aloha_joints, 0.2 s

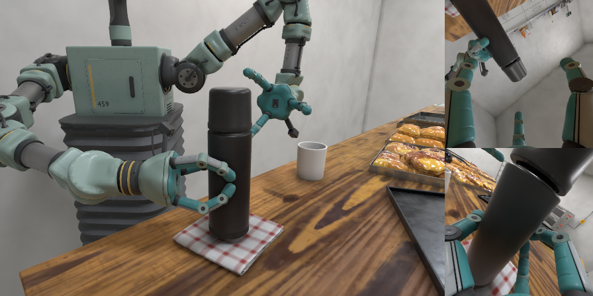R joints 75 -8 -97 63 16 24 137, 497 351 132, 0 100 1, 100 0 4, 58, tips 0 -70 145, 10 18 142, -10 18 142. L joints -9 133 -68 137 54 100 -125, 347 424 229, 94 -35 0, 35 94 0, 142, tips 0 82 146, 71 -41 147, -71 -41 147. Torso joints 341. Camera 930 357 322, -95 -4 -30, -4 100 0
[-0.164, 2.321, -1.190, 2.392, 0.945, 1.747, -2.179, 1.00, 0.000, 0.082, 0.146, 0.071, -0.041, 0.147, -0.071, -0.041, 0.147, 1.311, -0.132, -1.690, 1.104, 0.276, 0.421, 2.391, 0.41, 0.000, -0.070, 0.145, 0.010, 0.018, 0.142, -0.010, 0.018, 0.142, 0.341]

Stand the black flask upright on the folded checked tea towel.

[-0.163, 2.321, -1.191, 2.392, 0.944, 1.748, -2.179, 1.00, 0.000, 0.082, 0.146, 0.071, -0.041, 0.147, -0.071, -0.042, 0.146, 1.312, -0.131, -1.692, 1.105, 0.275, 0.424, 2.391, 0.58, 0.000, -0.077, 0.145, 0.034, 0.026, 0.145, -0.033, 0.026, 0.145, 0.341]
